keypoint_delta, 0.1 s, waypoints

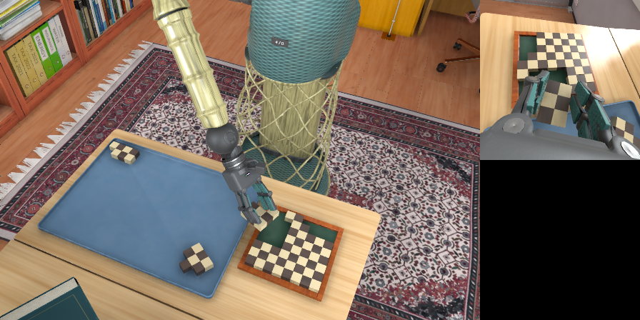R 74 957 686, 45 77 -45, -70 0 -71, 50. Camera 1057, 1 74 67, 100 -2 0

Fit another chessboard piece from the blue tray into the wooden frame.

R502500490499500507520500513
